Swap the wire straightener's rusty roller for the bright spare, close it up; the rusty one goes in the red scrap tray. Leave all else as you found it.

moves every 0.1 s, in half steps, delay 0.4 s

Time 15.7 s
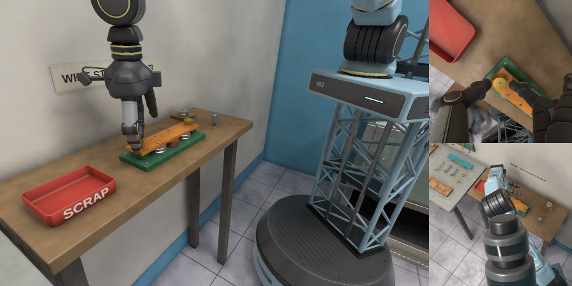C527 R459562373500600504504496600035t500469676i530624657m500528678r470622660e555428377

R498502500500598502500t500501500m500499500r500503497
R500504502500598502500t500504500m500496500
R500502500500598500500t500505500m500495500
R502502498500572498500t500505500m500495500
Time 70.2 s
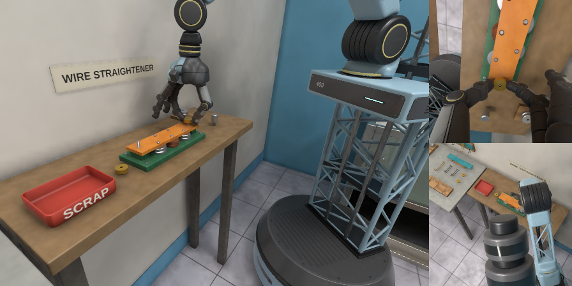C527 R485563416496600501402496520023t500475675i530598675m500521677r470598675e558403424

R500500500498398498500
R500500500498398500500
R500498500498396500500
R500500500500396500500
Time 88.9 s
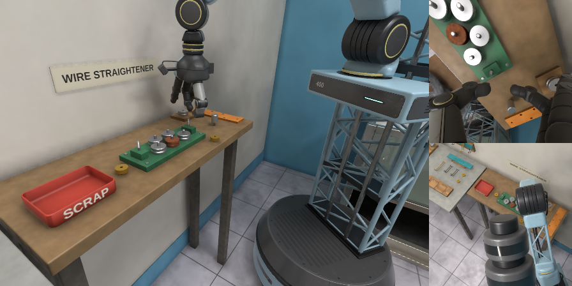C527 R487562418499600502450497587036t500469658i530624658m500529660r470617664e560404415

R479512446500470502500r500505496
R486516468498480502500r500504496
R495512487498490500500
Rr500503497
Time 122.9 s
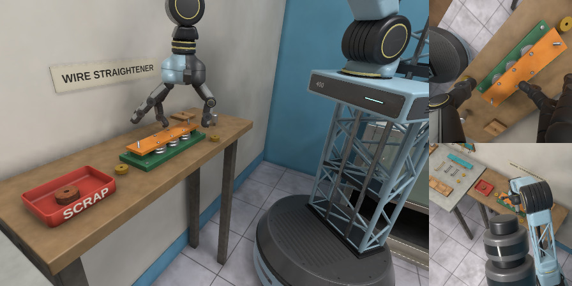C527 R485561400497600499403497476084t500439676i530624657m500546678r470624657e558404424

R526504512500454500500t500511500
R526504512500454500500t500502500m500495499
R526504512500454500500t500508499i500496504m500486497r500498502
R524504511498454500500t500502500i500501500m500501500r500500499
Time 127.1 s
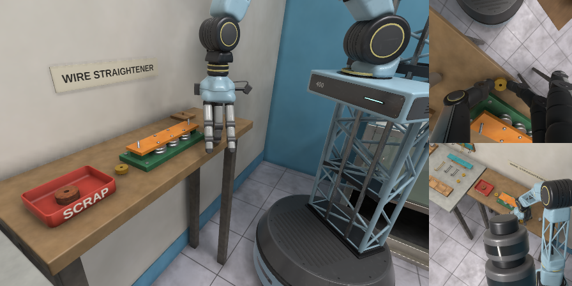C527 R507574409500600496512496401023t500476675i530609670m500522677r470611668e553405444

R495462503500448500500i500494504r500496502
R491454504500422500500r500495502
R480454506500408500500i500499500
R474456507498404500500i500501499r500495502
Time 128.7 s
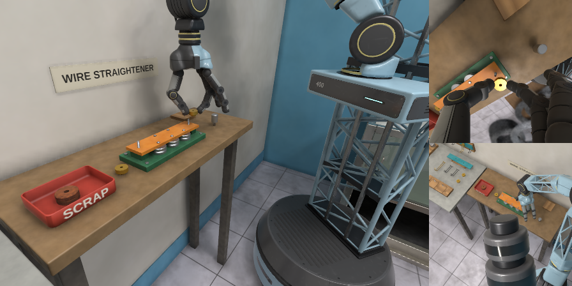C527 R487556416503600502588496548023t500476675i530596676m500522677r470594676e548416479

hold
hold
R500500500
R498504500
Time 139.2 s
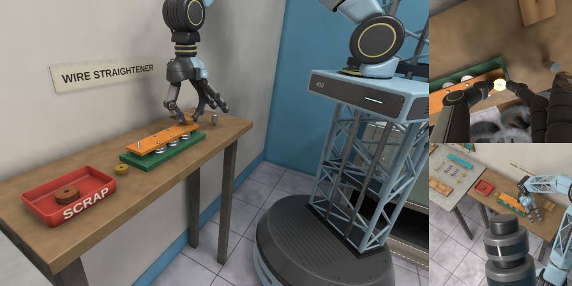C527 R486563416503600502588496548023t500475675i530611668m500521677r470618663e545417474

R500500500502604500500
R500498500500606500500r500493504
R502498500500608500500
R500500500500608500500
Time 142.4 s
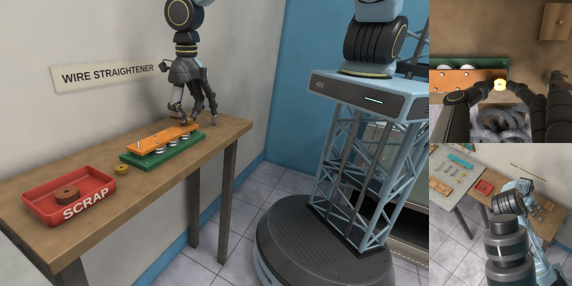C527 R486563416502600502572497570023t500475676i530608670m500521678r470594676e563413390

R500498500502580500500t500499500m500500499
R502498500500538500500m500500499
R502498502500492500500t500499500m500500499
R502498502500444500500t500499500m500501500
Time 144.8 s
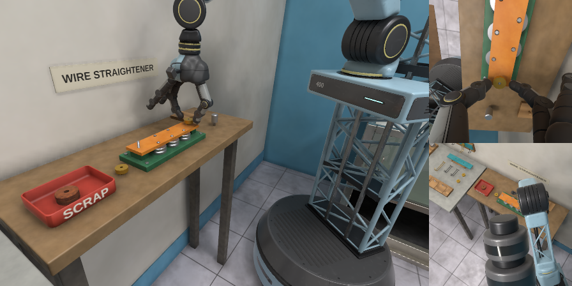C527 R485562416496600501404496527035t500469676i530624658m500528678r470624657e560403422

R500500500498396498500
R500500500498396500500
R502500500498396500500
R502500500498396500500
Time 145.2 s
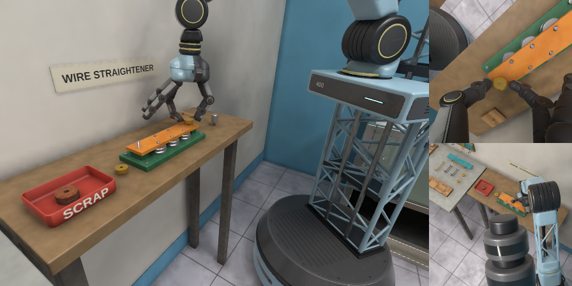C527 R486562416497600499411497454035t500469676i530624657m500528678r470624657e557403433

R500500500500396500500
R498500500500396500500
R500500500498396500500
R500500502498396500500
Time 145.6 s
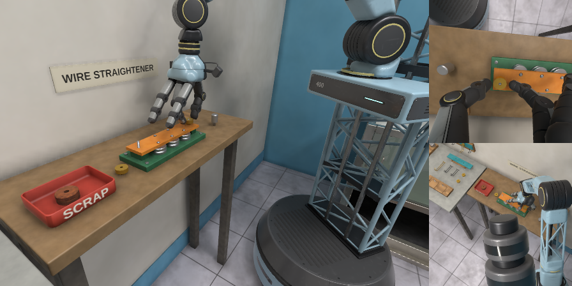C527 R486562416499600497467497405035t500469676i530624657m500528678r470624657e555404445

R502502500500394500500
R500502498500392500500
R500504500500390500500
R500504502498390500500
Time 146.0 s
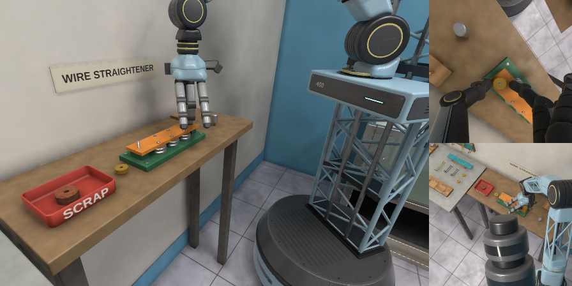C527 R486562416501600497541497409035t500469676i530624657m500528678r470624657e552407455

R500504500498392500500
R500502500500396500500t500501500m500498500
R500502500500396500500t500505500m500494500
R500502500500398500500
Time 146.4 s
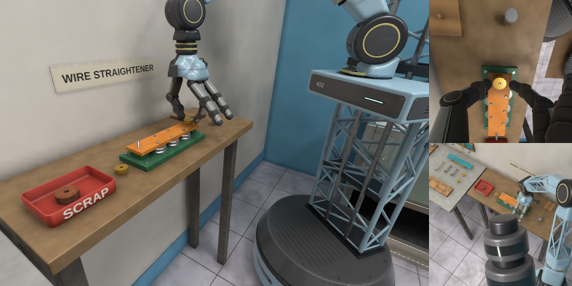C527 R486563416503600499594497465035t500469676i530624657m500528678r470624657e548411465

R500502500500430500500t500505500m500494500
R500502500500470500500t500501500m500498499
Rt500503499i500497502m500494498r500497503
Rt500506498i500493506m500489496r500493505
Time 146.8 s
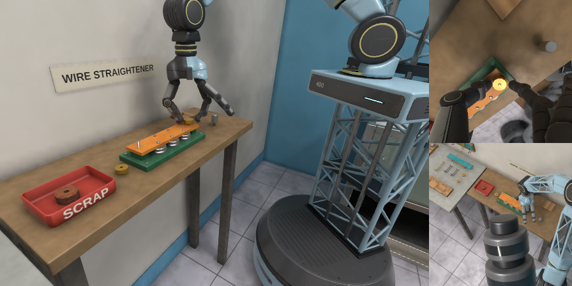C527 R486563416503600502592496540030t500471676i530624657m500525678r470624657e545417474

R502500498500504500500t500508497i500492506m500487495r500493506
R502500498500526500500t500508497i500492506r500492506
R500500500500556500500t500510497i500492506m500487496r500492506
R500498500500582500500i500492505r500492506
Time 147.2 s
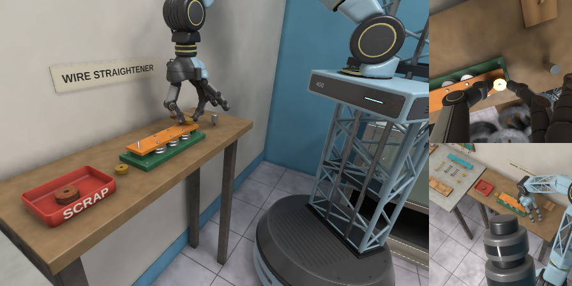C527 R486563416503600502580496560025t500473676i530622659m500521678r470623658e545418476

R500498498500596500500i500492505r500492505
R500500498500604500500i500492505r500492505
R500500500500608500500i500492505r500492505
R500500500500608500500i500492505r500492505
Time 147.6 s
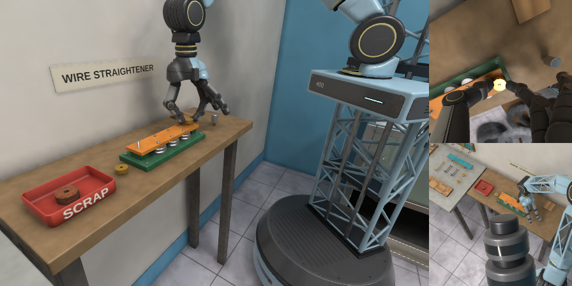C527 R486563416503600501593497536023t500474675i530613666m500520677r470614665e546415471

R500498500502608500500i500491504r500492504
R500500500502610500500i500493503r500493503
R500500500500610500500
R500500500500608500500i500498501r500496502
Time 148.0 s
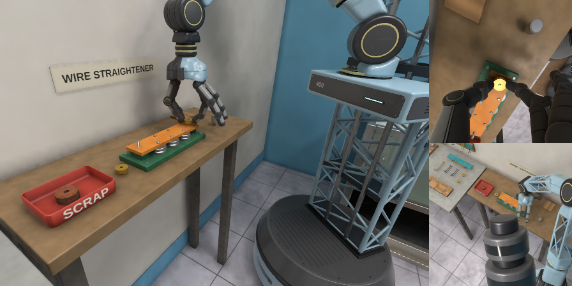C527 R486563416503600498593497463022t500475675i530603672m500520678r470604672e549410462

R500500500500606500500
R500500500502604500500
R500500500500604498500
R500500500500604498500
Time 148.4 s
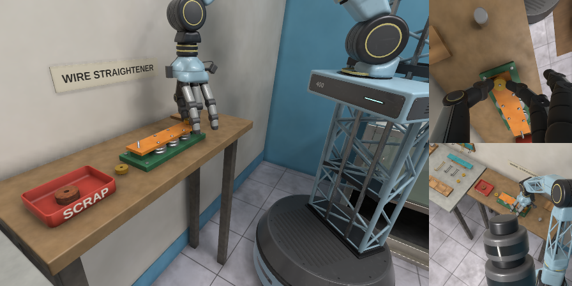C527 R486563416501600497539496408022t500475675i530596675m500521678r470596675e552407452

R500500502502604500500
R500500502502604500500
R500500500502604500500
R500500502502604500500
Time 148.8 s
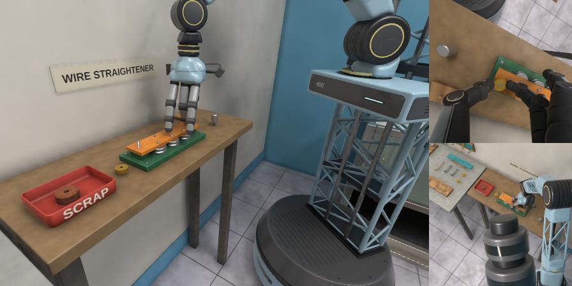C527 R486563416499600496465496407022t500475675i530595676m500521678r470594676e554404442

R502500502502604500500
R502500502500604500500
R500500502500604500500
R500500500502604500500
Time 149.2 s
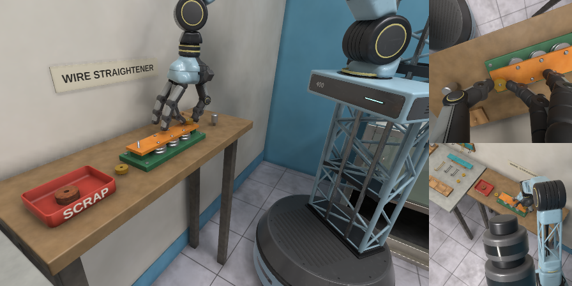C527 R485563416497600498410497456022t500475675i530595676m500521678r470594677e557403430

R502500500502604500500
R502500502502604500500
R502500502500604500500
R502500500500604500500
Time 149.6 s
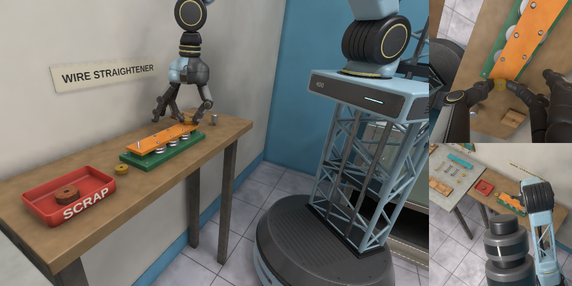C527 R485563416497600500404497529022t500475675i530595676m500521678r470594677e559404419

R502500502500604500500
R502500500502604498500
R500500500502604498500
R500500500502604500500
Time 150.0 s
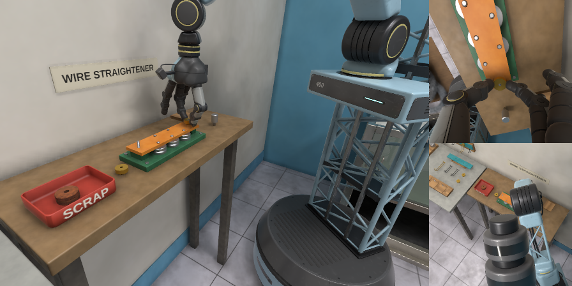C527 R486563416498600502450497587022t500475675i530595676m500521678r470594677e561406408

R502500500500604500500
R502500500500604500500
R500500500502604500500
R500500500502604500500
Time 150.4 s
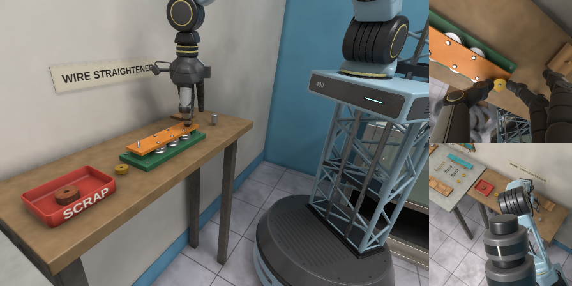C527 R486564416501600503523497597022t500475675i530595676m500520678r470594677e562410396

R500500500502604500500
R500500500500602500500t500507498m500489496
R500500500500594500500t500503499m500496499
R500500502500578500500t500499500m500501500
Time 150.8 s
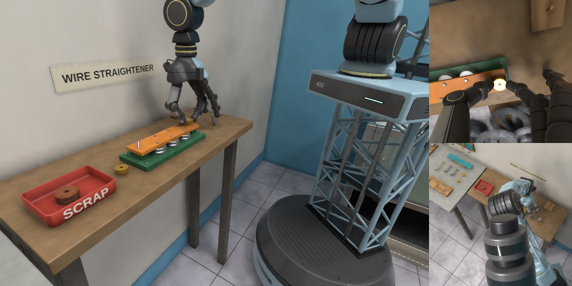C527 R486564416503600502584496555022t500475675i530595676m500520678r470594677e563415386

R500498500500538500500
R500498500500492500500t500499500
R500496500500446500500t500499500m500500499
R500496500500414500500t500497500m500502500
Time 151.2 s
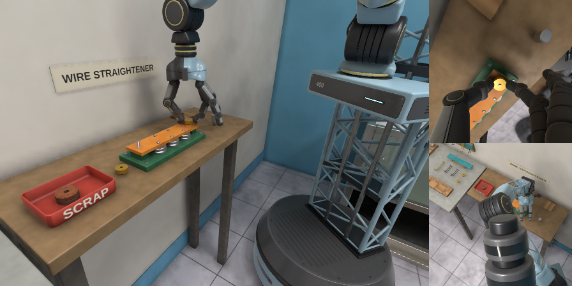C527 R486564416504600499599496488024t500474676i530595676m500521678r470594677e564420378

R500496502500398500500t500495500i500509496m500507500r500509496
R500496502500394500500t500495500i500519490m500507500r500519490
R500496500500394500500t500497500i500520488m500505500r500523486
R500496500500396500500t500499500i500516489m500501500r500519487
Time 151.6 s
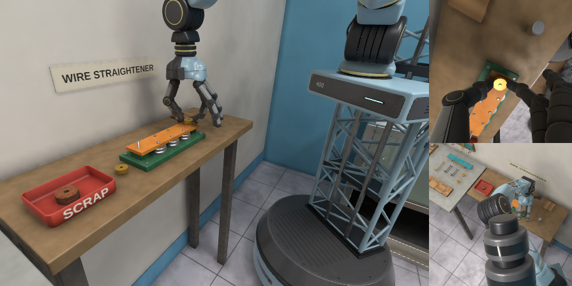C527 R486563416504600500600496501027t500473676i530595676m500523678r470594677e564418382

R500498500498396500500t500501500i500513490r500512491
R500500500498396500500i500509493r500508494
R502500500500396500500i500506495r500504496
R502498500500396500500r500502498
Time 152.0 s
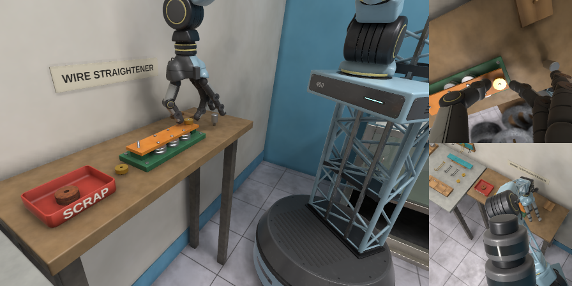C527 R486562416502600503571496570038t500468676i530612667m500529678r470613666e563412392

R500498500498396500500i500502498r500503497
R498500502498396500500r500503497
R500500500500396500500r500505496
R500500498500396500500
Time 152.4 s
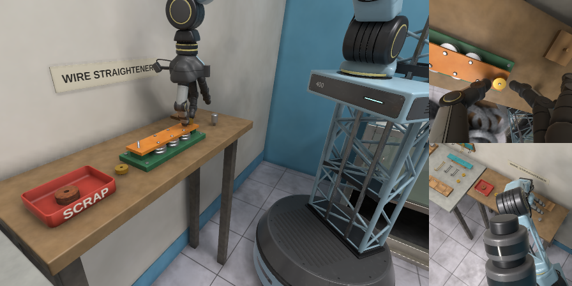C527 R486562416500600504504496600036t500469676i530623658m500529678r470622660e562407402

R500498500498396500500r500504496
R500500502498396498500r500501499
R502500500500396498500
R502500498500396500500
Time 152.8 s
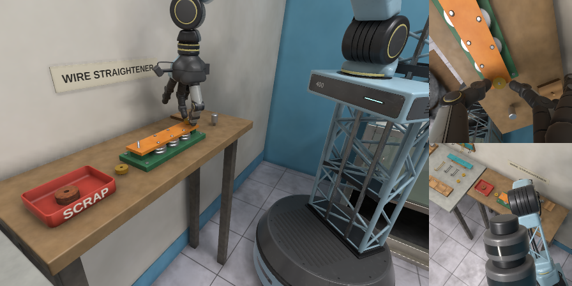C527 R485562416497600503434496575036t500469676i530625657m500529678r470623659e561404413

R500500500498396500500
R500500502498396500500
R500500500498396500500
R502500500498396500500
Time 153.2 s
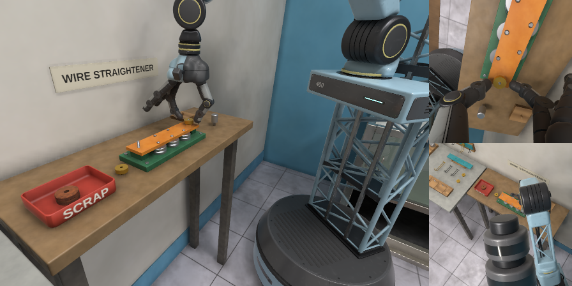C527 R486562416497600501400497509036t500469676i530625657m500529678r470625657e559403424

R500500500498396500500
R500500500498396500500
R500500500500396500500
R500500500500396500500
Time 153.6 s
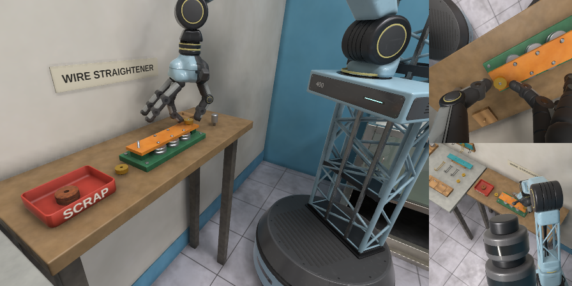C527 R486562416497600498421497438036t500469676i530625657m500529678r470625657e557403436

R500502500500396500500
R500504502498398498500
R500504500498398500500
R500504500498396500500
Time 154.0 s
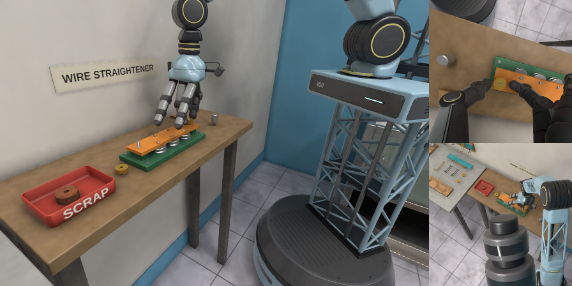C527 R486562416499600497485497401036t500469676i530625657m500529678r470625657e554404446

R502504500500392500500
R500502500500392500500t500503500m500496500
R500504500500394500500t500505500m500495500
R500502500500418500500m500495500
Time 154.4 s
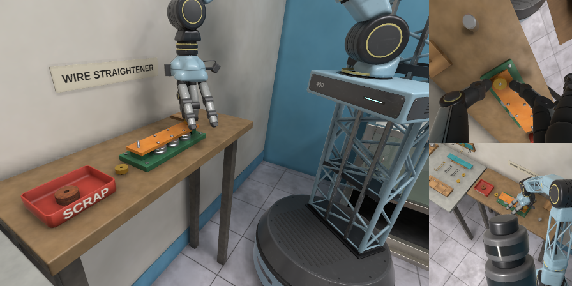C527 R486563416502600497556497418036t500469676i530625657m500529678r470625657e551408457

R500502500498458500500t500505500m500495500
Rt500501500m500495500
R500500500500500500500t500502499i500499501m500496499r500499501
Rt500505498i500494505m500492497r500495504
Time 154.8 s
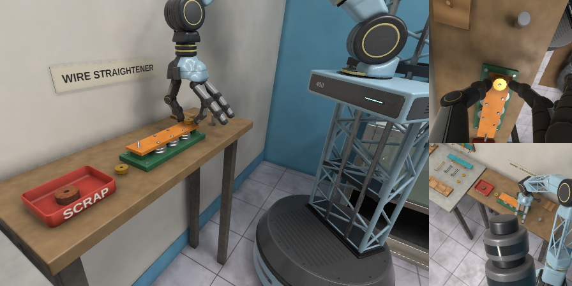C527 R486564416503600500598497480030t500472676i530625657m500525678r470625657e547412466

R500500500500518500500t500510496i500493506m500486494r500493506
R500500500500548500500t500512496i500492506m500484493r500493506
R500498500500576500500t500513496i500492506m500483493r500492506
R500498500500596500500i500492506m500483494r500492506
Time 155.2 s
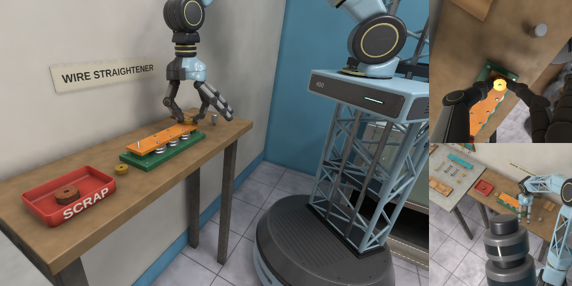C527 R486564416503600500599497490025t500473676i530624657m500522678r470624657e547413466

R500498500500606500500i500492505r500492506
R500498500502608500500t500511497i500492505r500492505
R500498500502606500500i500492505r500492505
R500498500500604500500i500492505r500493504
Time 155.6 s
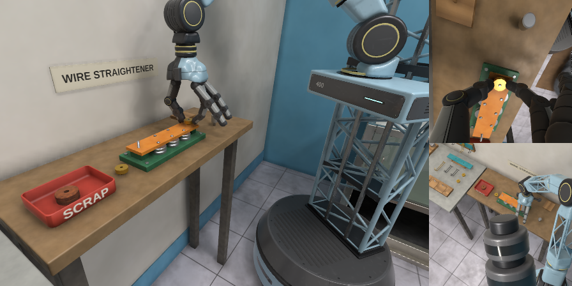C527 R486564416503600498588497453022t500475675i530615664m500521677r470615665e549410461

R500498500500604500500i500492505r500493504
R500498500500604500500i500491504r500494503
R500498500502604500500
R500498500502604500500i500495502r500496502
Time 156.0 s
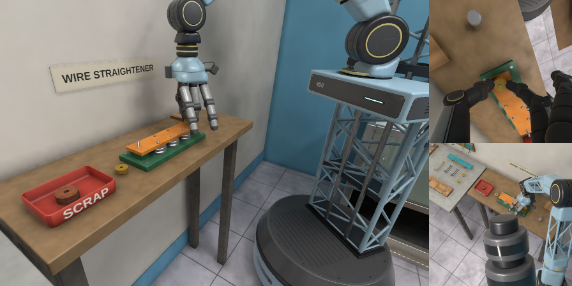C527 R486564416501600497531497405022t500475675i530605671m500521677r470606671e552406450

R500498500500604498500
R500498500500606500500r500496501
R500498502502606500500
R500498500502604500500
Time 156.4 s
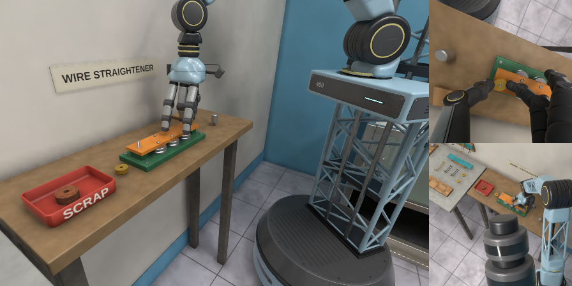C527 R486564416498600497457497410022t500475675i530596675m500521678r470599674e555404439

R500498502500604500500
R502498502500604500500
R502498500502604500500
R500498502502604500500
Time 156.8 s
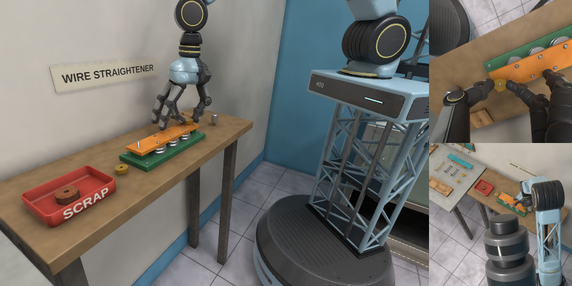C527 R485564416497600499407497464022t500475675i530594676m500521678r470595676e557403428

R500498502502606500500
R502498502502606500500
R502498500502604500500
R502498500500604500500
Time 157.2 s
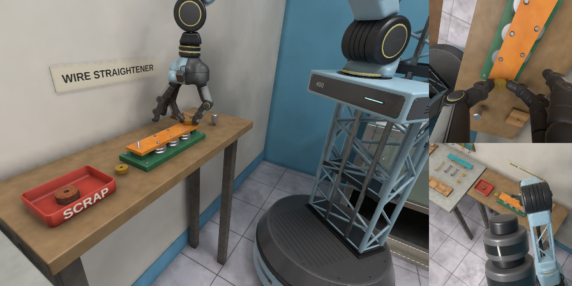C527 R485564416497600501407497538022t500475676i530594676m500521678r470595676e559404417

R500498500500604500500
R500500500502604500500
R500498500502600500500
R500500502502588500500
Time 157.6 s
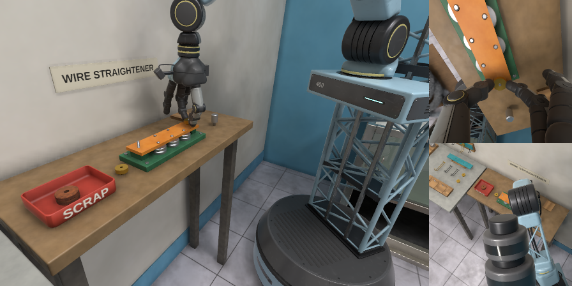C527 R486564416499600503459497591022t500475676i530594676m500521678r470595676e561407406

R500500502500574500500
R500500500500484500500
hold
hold
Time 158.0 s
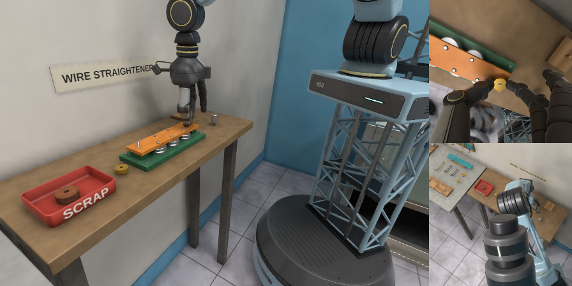C527 R486564416501600503530497595023t500475676i530594676m500521678r470595676e562410396

hold
hold
R504500501t500509497m500488496
R502498500t500503499m500496499
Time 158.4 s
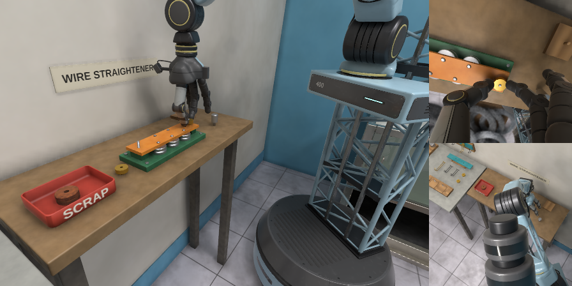C527 R485563416501600503530497595023t500475676i530594676m500521678r470595676e562410397

Rt500499500m500501500
R502498500500496500500
R502488500500486500500t500499500m500501500
R500476498500470500500t500501500m500499500
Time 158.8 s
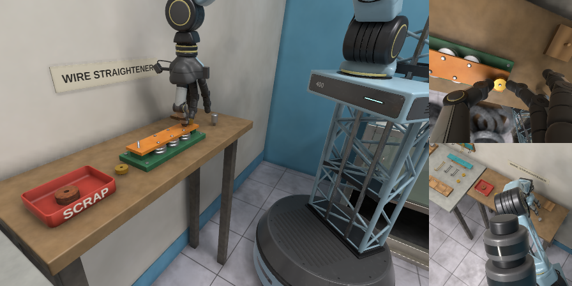C527 R485563416501600503530497595023t500475676i530594676m500521678r470595676e562410397

R494462489500442500500t500498500i500504498m500502500r500504498
R487456477500418500500t500494500i500515492m500506500r500516491
R476458462500400498500i500517491m500508500r500520489
R470468450498390498500i500521487r500517490
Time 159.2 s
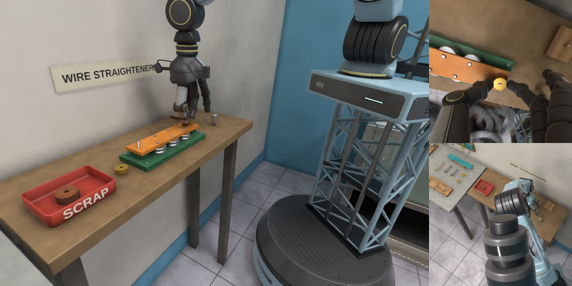C527 R486562416501600503524497597026t500473676i530594676m500523678r470595676e564408399

R465480443498388498500i500517488r500515490
R464490441498388500500i500512491r500510492
R464496439498390500500i500507494r500507494
R464502441498392500500
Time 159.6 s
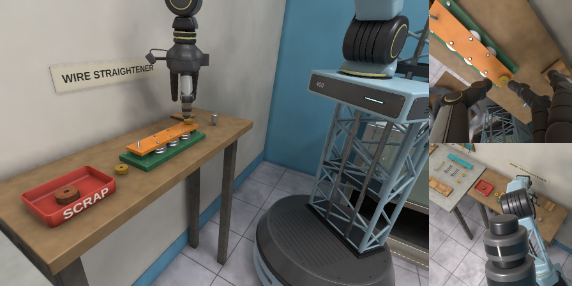C527 R482553410499600503464496593036t500469676i530609669m500528678r470611667e566404405

R463504443498392500500r500505496
R463504443498392502500i500501499r500505496
R463504443498394502500
R465506443498394500500r500503497
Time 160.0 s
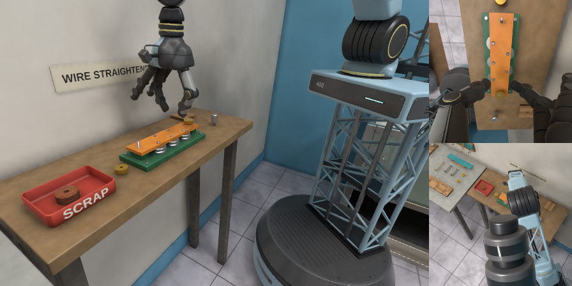C527 R475551398498600502408497538039t500468676i530623658m500530678r470620661e560406410

R464506441498394500500
R464508441498394500500
R465508443498394500500
R465512443498392500500
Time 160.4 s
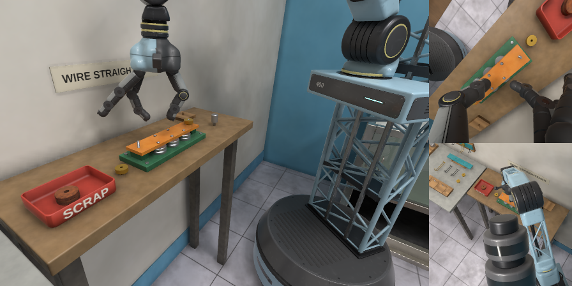C527 R467552386497600499407497462040t500468676i530624657m500530678r470624658e552410415

R465520445498394500500
R468528450498396502500
R473536455498400502500
R479542465498404502500
